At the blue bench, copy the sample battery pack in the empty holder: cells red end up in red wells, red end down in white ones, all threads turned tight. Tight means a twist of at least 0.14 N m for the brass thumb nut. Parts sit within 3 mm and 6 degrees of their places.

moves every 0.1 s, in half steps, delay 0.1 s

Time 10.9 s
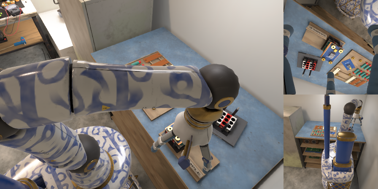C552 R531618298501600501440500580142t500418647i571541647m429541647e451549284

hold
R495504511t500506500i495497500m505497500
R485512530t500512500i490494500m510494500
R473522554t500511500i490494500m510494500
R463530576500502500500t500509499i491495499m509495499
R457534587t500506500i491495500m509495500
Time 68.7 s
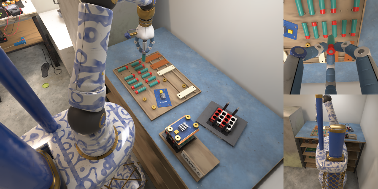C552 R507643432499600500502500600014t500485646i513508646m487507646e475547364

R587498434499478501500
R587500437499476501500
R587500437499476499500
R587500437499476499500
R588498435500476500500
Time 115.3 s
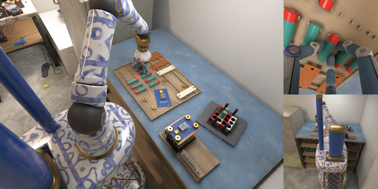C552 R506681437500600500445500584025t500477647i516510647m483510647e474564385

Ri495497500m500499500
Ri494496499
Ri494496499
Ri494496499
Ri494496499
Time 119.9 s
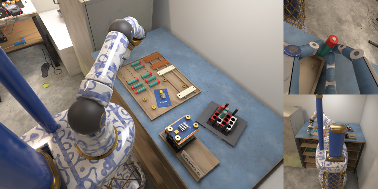C552 R460678438433558454446504584016t500476647i507507647m488507646e482598400

R506502506497500500500
R504502504
Ri499496498m501500499
hold
hold
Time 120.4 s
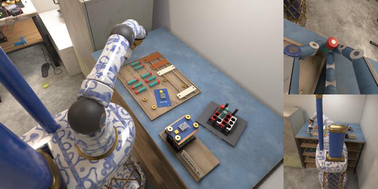C552 R461678439433557453446506584015t500476647i507507647m488506646e483602401

R499496499510500484500t500502500i499498500e479454496
R497492497521500470500t500501500i500500501m499500501
R496486493525498466500t500499500i500501500m498501501
R497484492526498467500t500498499i501501499
R498482493525498466500t500497499i502501499m497501500
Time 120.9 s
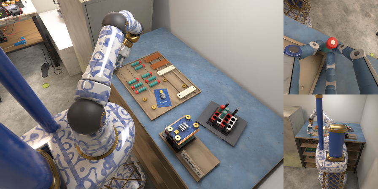C552 R461677439444573460447505585016t500476647i507508647m488507646e476587398

R497480492525498466500i503501500m497501500
R496482490526498464500t500500501i506502500m496503500e440420456
R496482490526498464500t500502500i509503500
R496482490525498466500t500504500i508503500m497502501
R496484490524498464500t500504500
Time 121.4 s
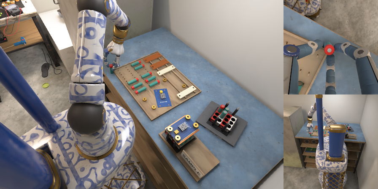C552 R461674437469593478447502585024t500474647i511509646m484509646e462564386

R496488493524498464500i503500500
R494492494524498467500t500502500i498498500m502499500
R496496496515498479500t500505500i497497500m504498500
Rt500505500m504498500
Rt500505500i496498500m504498500
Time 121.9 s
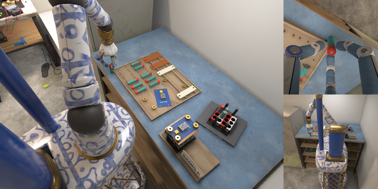C552 R461671436499600500446499584023t500479647i516510646m484509647e450554375

Rt500505500i496498500m504498500
Rt500505500i498499500m501500500
Rt500501500m501499500
Rt500503498i495497497m506497497
R500498500t500505497i492495496m509495495
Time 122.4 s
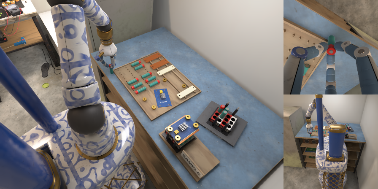C552 R461671436500600500446500584016t500486647i514508647m486508647e450554375

R501486499
R500472497
R497466497m507496497
R497466500
R500480500
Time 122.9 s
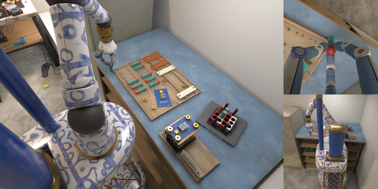C552 R461666435500600500446500584014t500486646i514507646m487507646e450552373

hold
hold
hold
R499466499
R501430499
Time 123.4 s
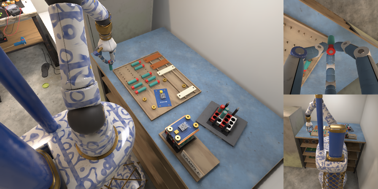C552 R461663435500600500446500584014t500486646i513507646m487507647e450551371

R514412491e504470456
R534414483500498500500
R559442468499494499500
R583474455499492499500
R594492449497490500500
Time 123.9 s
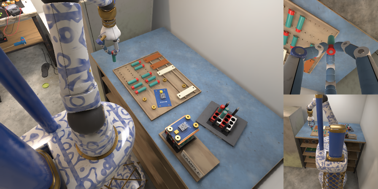C552 R470643430500600501443500582014t500486646i513508646m487507647e453543360

R595498448497490500500
R595500448499490499500
R594500449499490499500
R595498448499492499500
R595500448499492499500i493497497m508497496
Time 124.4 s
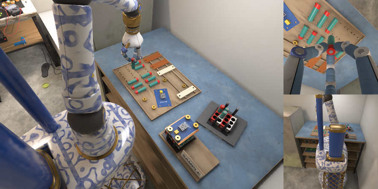C552 R496643415500600500436500577014t500486646i513508646m487507647e463540353

R593500448499490499500
R594500449500490500500e523502500
R594500449500492500500
R594498449499492499500
R594500449499490499500
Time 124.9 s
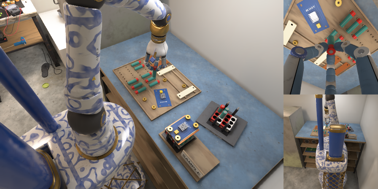C552 R519643402500600500430500572014t500486646i514508647m487507647e470540352

R594500449499490499500
R594500449500492497500
R594500449500492497500
R595500448499490499500
R597498449499490499500
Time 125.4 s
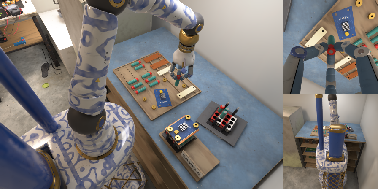C552 R548643386501600499424501564014t500486646i514508647m487507647e482543353

R594498449500492497500
R594500449500492497500e554528508
R594500449501490499500e558532506
R595500451501490499500
R595500448500492497500
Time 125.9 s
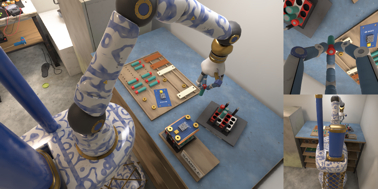C552 R574643372501600499418502557014t500486646i514508647m487507647e497550355

R594500446500492497500
R594500449500492497500
R593504451500492497500
R577522458499492499500i492497496
R558542469499494499500
